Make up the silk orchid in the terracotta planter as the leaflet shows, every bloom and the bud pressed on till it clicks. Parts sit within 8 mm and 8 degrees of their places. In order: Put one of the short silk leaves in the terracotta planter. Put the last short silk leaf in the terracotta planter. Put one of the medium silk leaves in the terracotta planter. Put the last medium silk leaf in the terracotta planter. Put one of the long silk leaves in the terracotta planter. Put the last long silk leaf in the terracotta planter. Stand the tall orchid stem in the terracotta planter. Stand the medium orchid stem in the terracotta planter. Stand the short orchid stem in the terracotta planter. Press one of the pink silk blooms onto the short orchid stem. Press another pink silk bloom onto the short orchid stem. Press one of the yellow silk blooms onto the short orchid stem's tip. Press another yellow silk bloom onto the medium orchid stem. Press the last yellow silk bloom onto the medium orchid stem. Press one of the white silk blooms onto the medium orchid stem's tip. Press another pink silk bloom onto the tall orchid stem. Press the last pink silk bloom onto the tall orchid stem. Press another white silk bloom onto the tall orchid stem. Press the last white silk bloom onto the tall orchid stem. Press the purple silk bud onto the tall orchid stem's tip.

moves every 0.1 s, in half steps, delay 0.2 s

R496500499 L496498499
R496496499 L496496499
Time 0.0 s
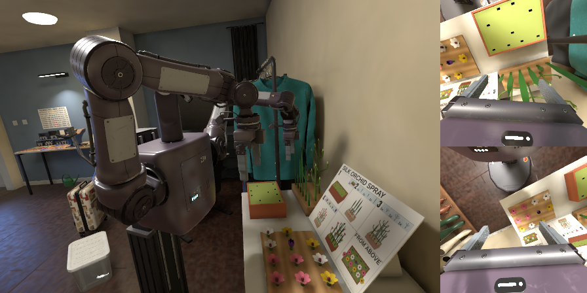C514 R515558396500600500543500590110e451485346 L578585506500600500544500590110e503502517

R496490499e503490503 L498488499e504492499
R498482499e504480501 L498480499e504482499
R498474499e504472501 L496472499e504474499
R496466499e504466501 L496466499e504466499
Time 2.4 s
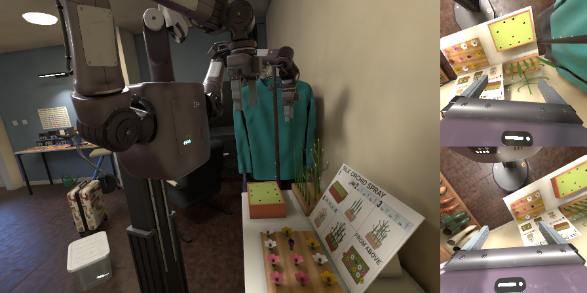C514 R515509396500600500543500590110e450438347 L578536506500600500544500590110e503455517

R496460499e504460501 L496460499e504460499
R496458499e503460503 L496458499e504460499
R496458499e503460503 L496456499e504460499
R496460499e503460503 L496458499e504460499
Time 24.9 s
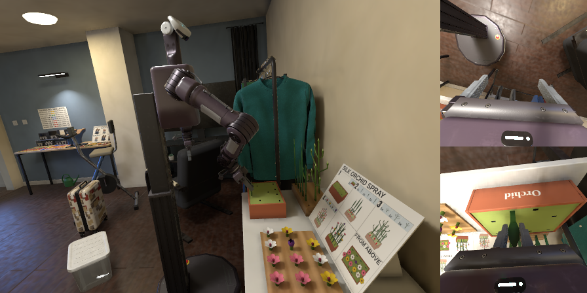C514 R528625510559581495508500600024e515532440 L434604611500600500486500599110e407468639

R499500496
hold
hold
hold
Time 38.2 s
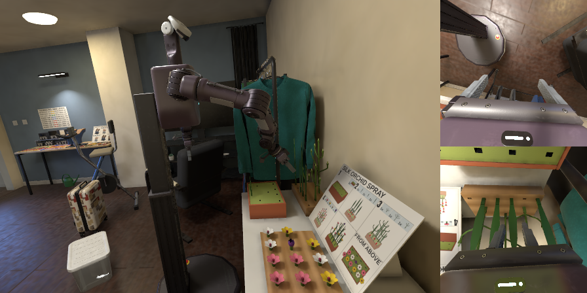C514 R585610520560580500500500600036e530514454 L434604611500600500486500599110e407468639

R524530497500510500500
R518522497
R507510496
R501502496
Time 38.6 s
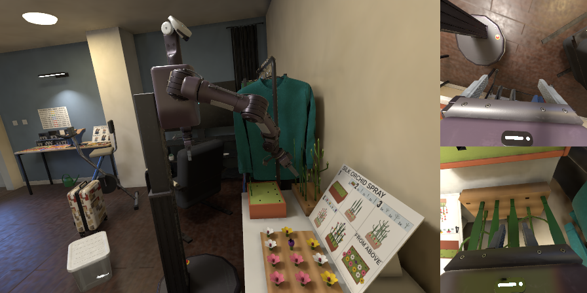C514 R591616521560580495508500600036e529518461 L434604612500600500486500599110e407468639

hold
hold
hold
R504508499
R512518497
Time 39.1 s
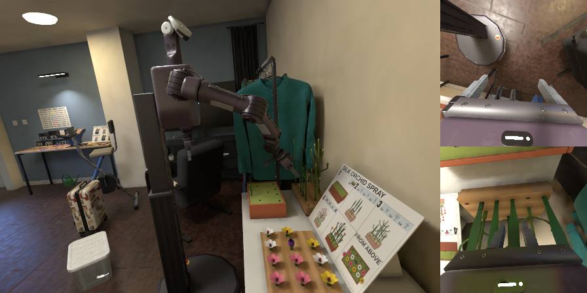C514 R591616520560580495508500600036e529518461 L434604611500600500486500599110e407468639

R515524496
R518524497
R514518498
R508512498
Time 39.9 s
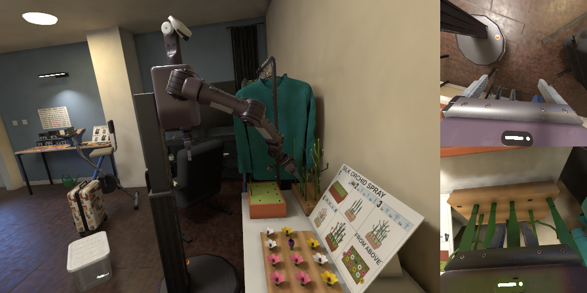C514 R596623520560580495508500600036e528522466 L434604611500600500486500599110e407468639

hold
hold
hold
hold
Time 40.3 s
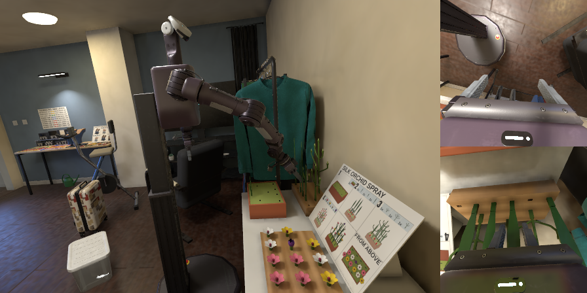C514 R596624520560580495508500600032e528522466 L434604611500600500486500599110e407468639

R497498497
hold
hold
hold
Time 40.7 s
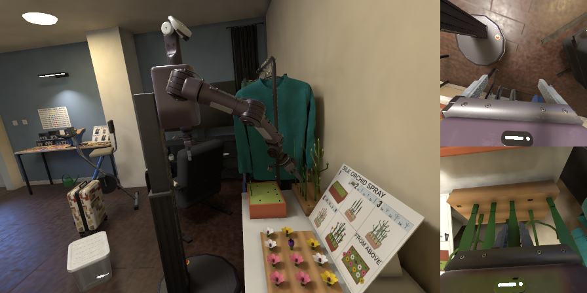C514 R596623520560580495508500600024e528522466 L434604611500600500486500599110e407468639

R498478499
R498454499e510476485
R499438496e514464477
R498432499502498499500e514466475
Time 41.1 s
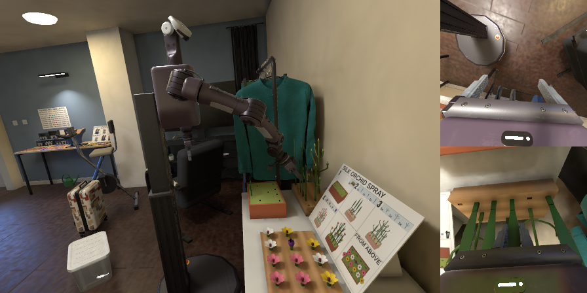C514 R596619520560580495508500600024e529519464 L434604611500600500486500599110e407468639

R493436504500492500500e510470476
R489442511499486498500e509470479
R483456521501480496500
R476468525501474496500
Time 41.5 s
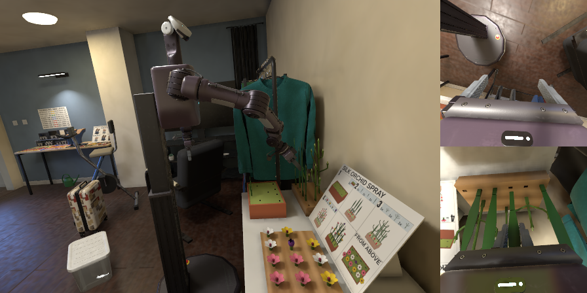C514 R595605522561579499502500600024e531512457 L434604611500600500486500599110e407468639

R471474529501474496500
R461480532499478498500
R444486536500492500500e501500512
R423494538500506500500e499518525
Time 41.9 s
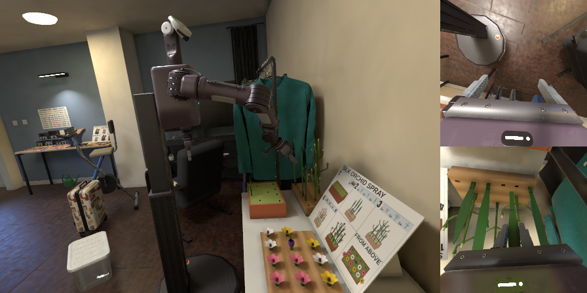C514 R588599528562578511483500599024e532507454 L434604611500600500486500599110e407468639

R413502539501520502500e487554537
R415508532499528504500e470590540
R431512521499528504500e460594536
R451516511501524502500e461576530
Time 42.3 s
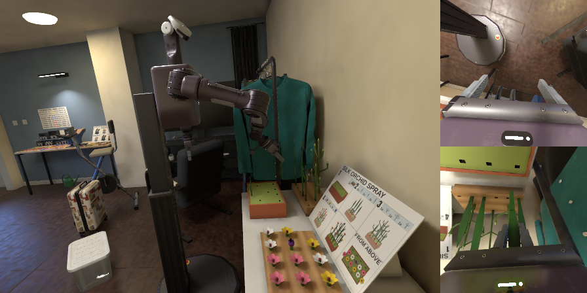C514 R571599537562579503495500600024e529518460 L434604612500600500486500599110e407468639

R472516504501514502500e472548520
R487516499501506502500e484526511
R496508499500502500500e493510506
R498502499
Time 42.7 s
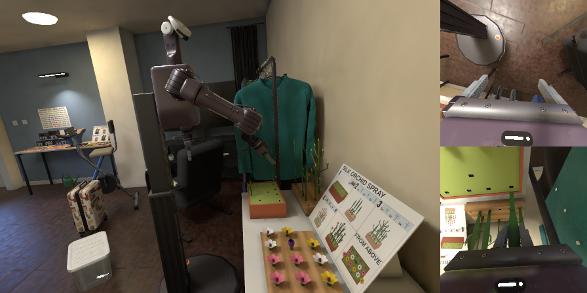C514 R564603539560580496507500600024e523530464 L434604611500600500486500599110e407468639

hold
hold
hold
hold
hold
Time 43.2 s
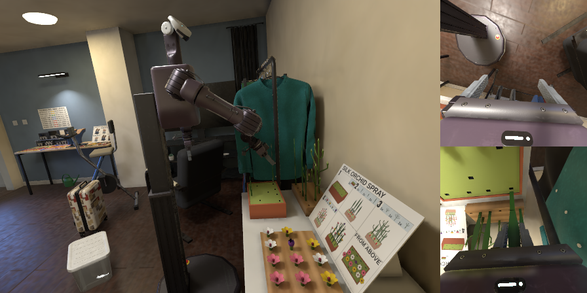C514 R564603539560580496508500600024e522531464 L434604611500600500486500599110e407468639

R497506497
R498512499e496506501
R498512499e494508500
R497510497e496506499
R499512496e498502501
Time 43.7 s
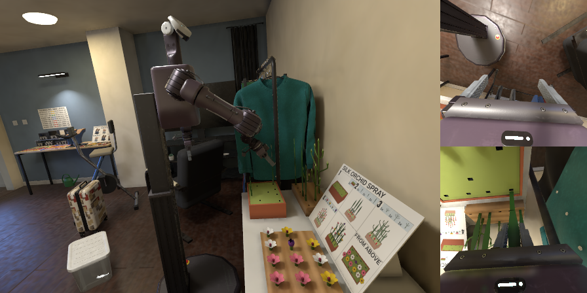C514 R564605539560580495508500600024e522532464 L434604611500600500486500599110e407468639

R499518498e499500504
R498522499e500498508
R499526498501502502500e501498512
R499528498
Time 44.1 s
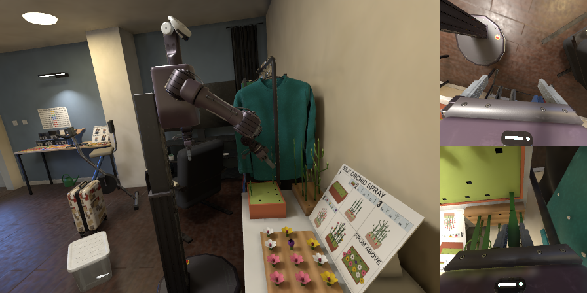C514 R564610539560580495508500600024e521532464 L434604611500600500486500599110e407468639

R499528498
R498524499
R498516499
hold
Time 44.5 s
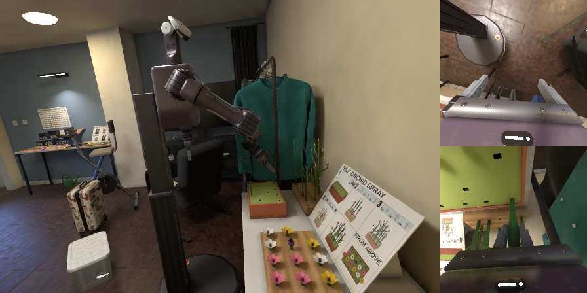C514 R564616539559580495509500600024e521532466 L434604611500600500486500599110e407468639

hold
R499500496500500500512
hold
hold
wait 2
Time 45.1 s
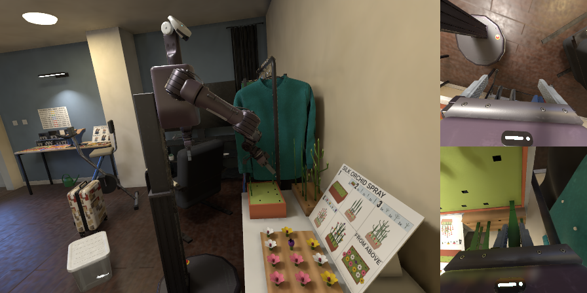C514 R564617539559580495509500600024e521532466 L434604611500600500486500599110e407468639

hold
R498498499
hold
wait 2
R485482500
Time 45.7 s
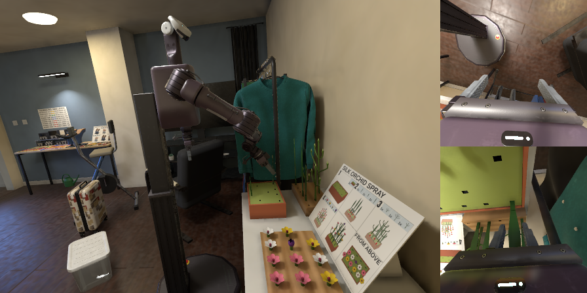C514 R564617539559580495509500600036e521532466 L434604611500600500486500599110e407468639

R473466499
R468460490500494500500e489512470
R469460479499488498500e492506457
R475472463501480496500
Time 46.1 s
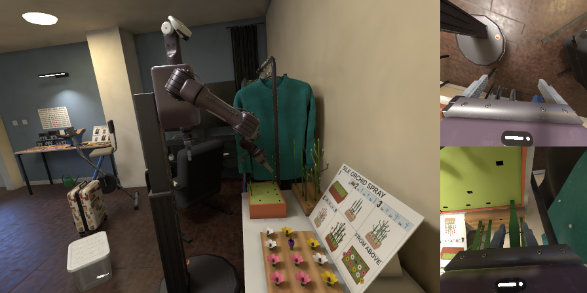C514 R559611539559580496507500600036e520534462 L434604612500600500486500599110e407468639

R486488448500474494500
R496504433500468494500
R505512422501466496500
R521514411501472498500e523400440
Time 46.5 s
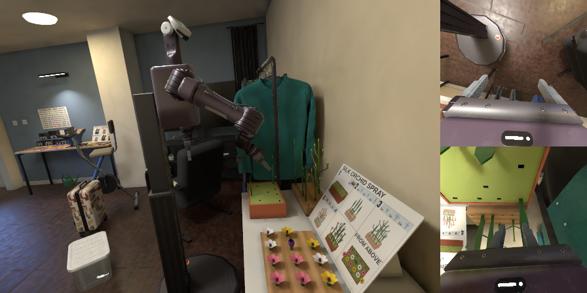C514 R556608528562578508487500599036e525522447 L434604611500600500486500599110e407468639

R534512407501482498500e502430439
R552506417500500500500e484474442
R563500428501516502500e480498460
R567494444499526504500e489506482
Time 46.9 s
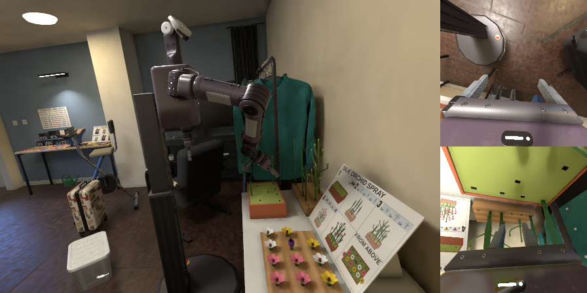C514 R564611509562577516475500597036e526508434 L434604611500600500486500599110e407468639

R565492459499532504500e496514501
R556496470499532504500e502518514
R549502476499526504500
R547514483501520502500
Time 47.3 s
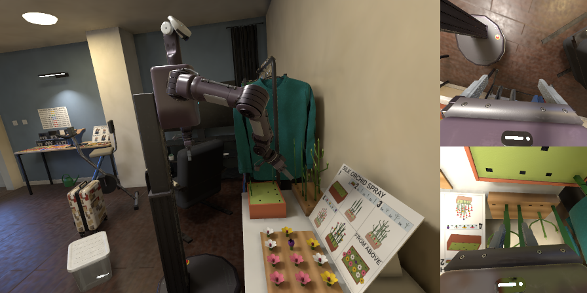C514 R580610499561579501499500600036e524510433 L434604611500600500486500599110e407468639

R544528486500514500500
R533528491500506500500
R519520495500502500500
R507510496
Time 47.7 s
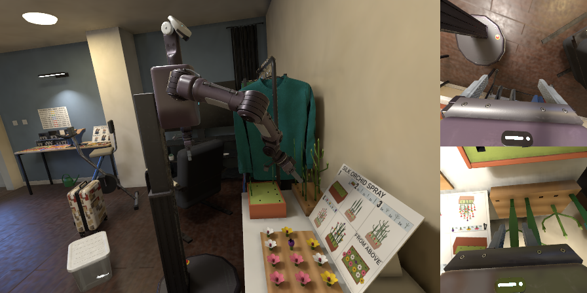C514 R588615497560580495508500600036e525514438 L434604611500600500486500599110e407468639

hold
hold
hold
R499498498
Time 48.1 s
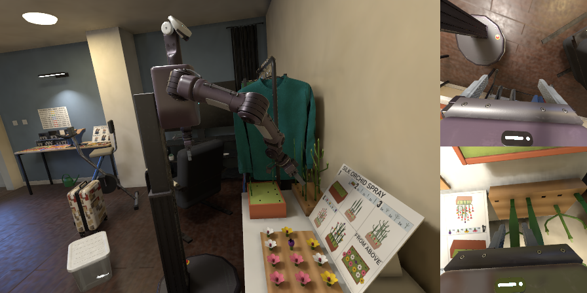C514 R589616496560580495508500600036e525515439 L434604611500600500486500599110e407468639

hold
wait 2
R506508498
R512518497
R515524496
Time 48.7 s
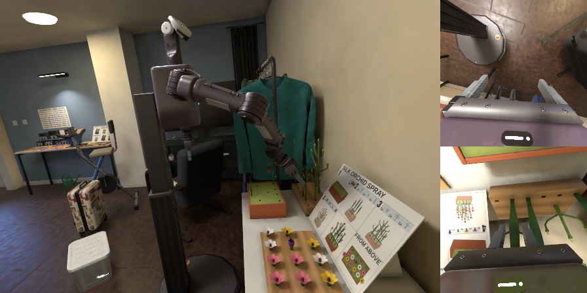C514 R590618496560580495508500600036e525516439 L434604611500600500486500599110e407468639

R518524497e505508526
R514520498
R510512499
R503506497
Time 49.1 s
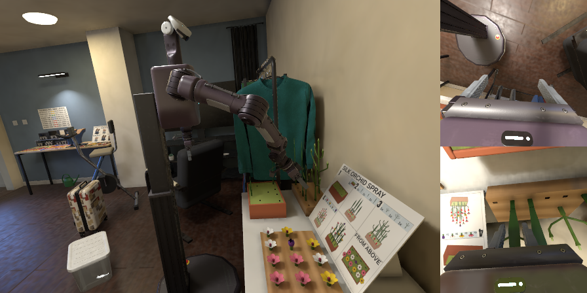C514 R594622496560580495508500600036e526518444 L434604611500600500486500599110e407468639

hold
hold
R498498499500500500464
hold
hold
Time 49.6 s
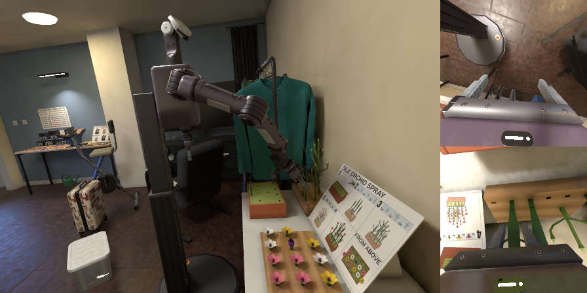C514 R595623496560580495508500600036e526518445 L434604611500600500486500599110e407468639

hold
hold
hold
hold
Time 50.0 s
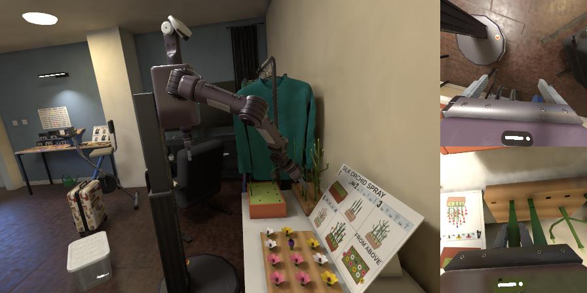C514 R595623496560580495508500600024e526518445 L434604611500600500486500599110e407468639

hold
R497478497
R497454497
R499438496
R495432495e503468474
R473430491e498464463
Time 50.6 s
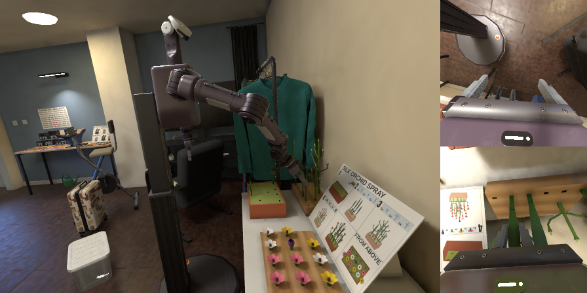C514 R594615496560580495508500600024e526514440 L434604611500600500486500599110e407468639

R450432485500498500500e488468449
R428438479499498498500e478474444
R414448476499498498500e474478443
R406468476e471488450
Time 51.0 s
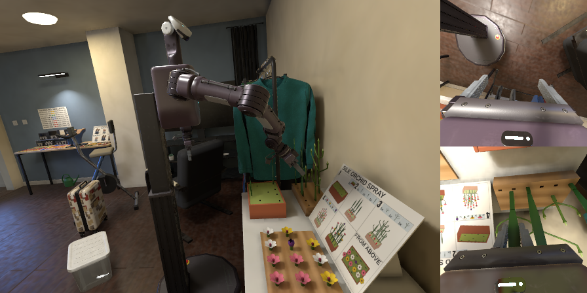C514 R584600493561579496507500600024e523507429 L434604611500600500486500599110e407468639

R405486481e475496463
R418512488501502502500e483508482
R436534493501504502500e492516492
R462538496e497516503
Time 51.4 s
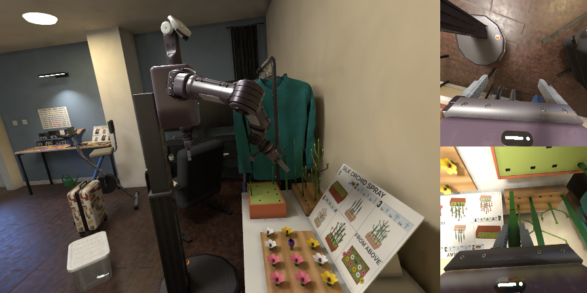C514 R563598489560580496507500600024e518506421 L434604611500600500486500599110e407468639

R485528498e502508508
R493516498
R498504499
hold
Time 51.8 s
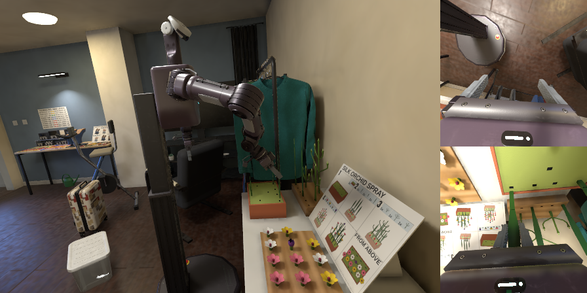C514 R560603489560580495508500600024e518508421 L434604611500600500486500599110e407468639

hold
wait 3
R498506499
R496512499
R498514499
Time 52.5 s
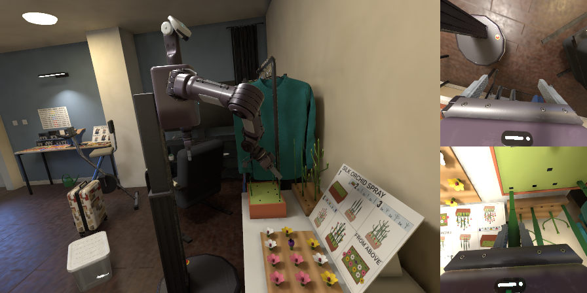C514 R560603489560580496508500600024e518508422 L434604611500600500486500599110e407468639

R498512499
R498512499
R498516499
R500522500
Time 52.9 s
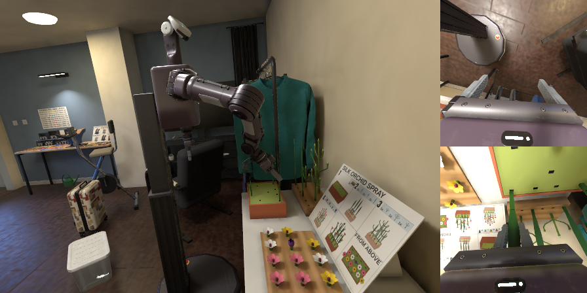C514 R560607489560580495508500600024e518509422 L434604611500600500486500599110e407468639

R499526498501500502500
R499530498
R499530498e509506516
R498524499e508504514
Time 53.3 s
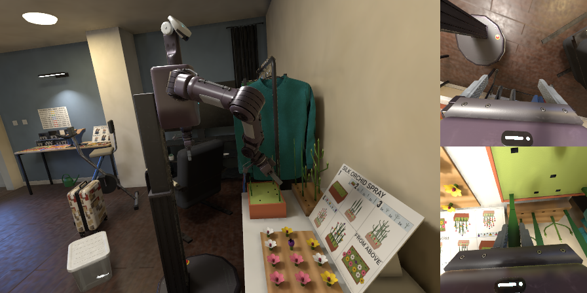C514 R560612489560580495508500600024e519511425 L434604611500600500486500599110e407468639

R498514499e505502509
hold
R498500499
hold
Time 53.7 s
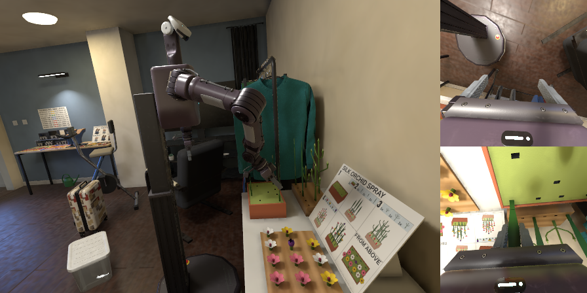C514 R560617489560580496508500600024e520512427 L434604611500600500486500599110e407468639

hold
R499500498500500500512
hold
hold
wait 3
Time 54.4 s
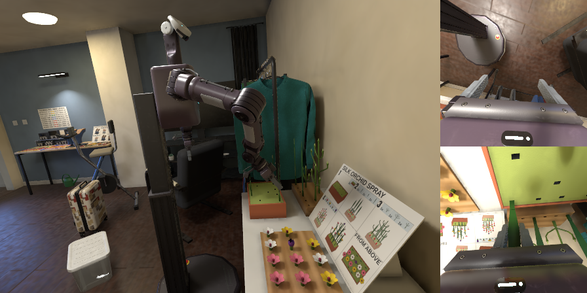C514 R560617489560580495508500600036e520512427 L434604611500600500486500599110e407468639

hold
hold
R485484500
R473464501
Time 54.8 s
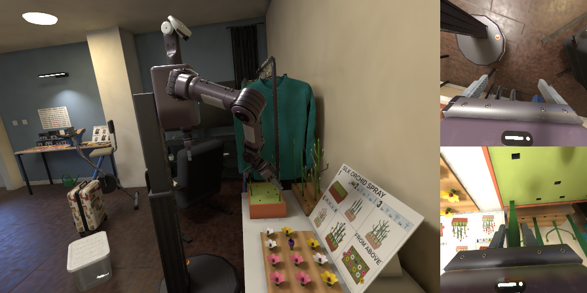C514 R560616489560580495508500600036e520512427 L434604611500600500486500599110e407468639

R465444499500496500500
R458430499500492500500e483474463
R468424496500484500500e481460462
R482424495501474502494e474446451
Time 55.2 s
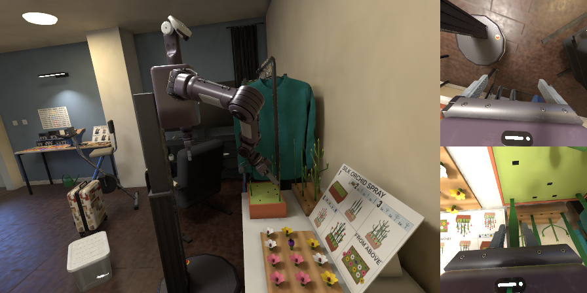C514 R553605490560580498504500600036e517508420 L434604611500600500486500599110e407468639

R495432491501468502500e466440451
R506442490500466500500
R514450492500466500500
R519456493501464502500
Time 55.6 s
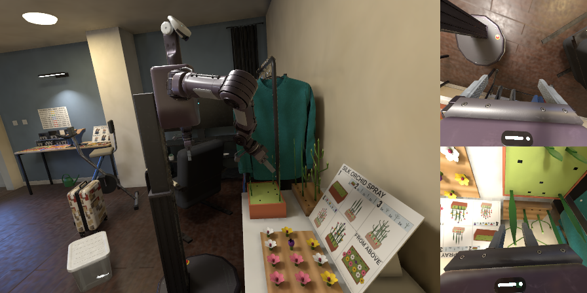C514 R551590488558581511482500598036e509496409 L434604611500600500486500599110e407468639

R523462494501464502500
R523464494500466500500
R526466495500466500500
R530468496500464500500
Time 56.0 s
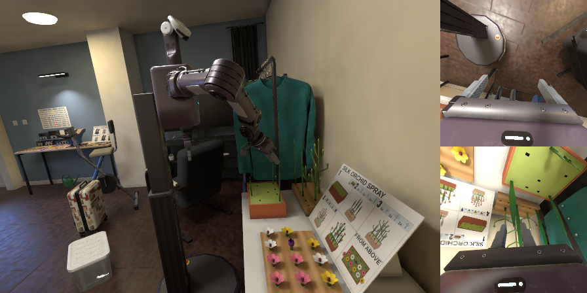C514 R557580487551581528453500588030e500490402 L434604611500600500486500599110e407468639

R531472498500464500500
R534474501500466500500
R540476508500466500500e518486512
R543482513499464498500e530480519
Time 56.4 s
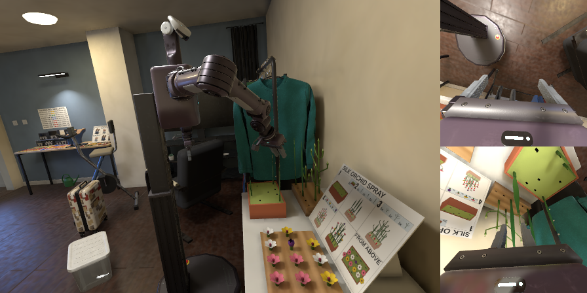C514 R564575487543581539433500574030e497488401 L434604611500600500486500599110e407468639

R543482513501464498500e530484519
R543480511502466499500
R543484513502466499500
R546486516503466497500
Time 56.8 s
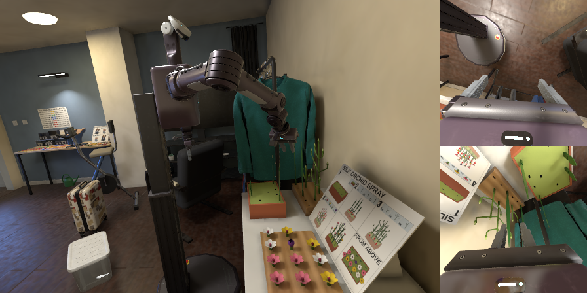C514 R574571490531581550415500553030e504485405 L434604611500600500486500599110e407468639

R545490519502466499500
R546494523502466499500
R547500528502466499500
R544506531502468499500
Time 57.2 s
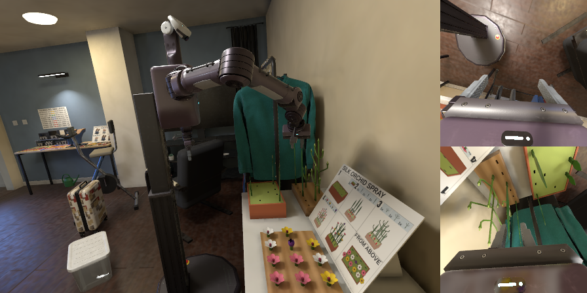C514 R584569494517580558404500529030e514483414 L434604611500600500486500599110e407468639

R536516533501476498500
R524526533501484498500
R511526526502492499500
R502520516500498500500
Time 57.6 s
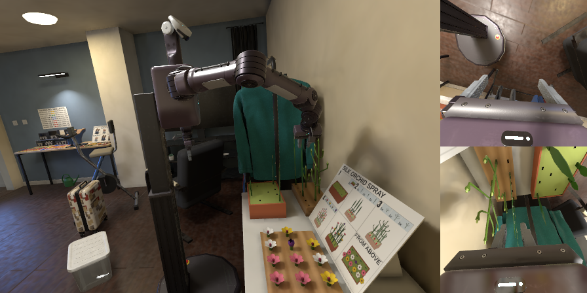C514 R593574503505579562400500508030e525485427 L434604611500600500486500599110e407468639

R498510507
hold
hold
hold
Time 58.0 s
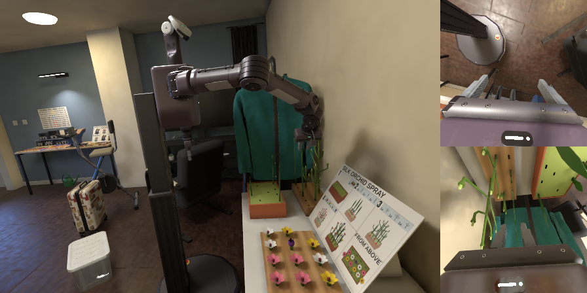C514 R593576504505579561400500508030e526487430 L434604611500600500486500599110e407468639

hold
R500508506
R499518513
R499522519
R501522518
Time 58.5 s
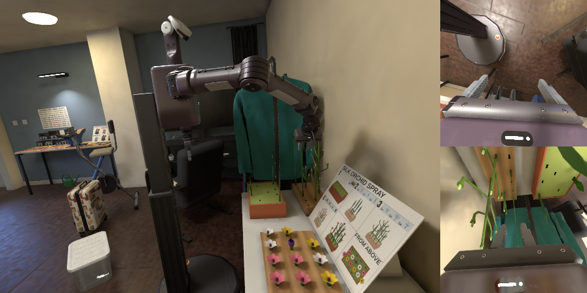C514 R594579506505579561400500508030e527489431 L434604611500600500486500599110e407468639

R500518515
R497514511
Re507496510
hold
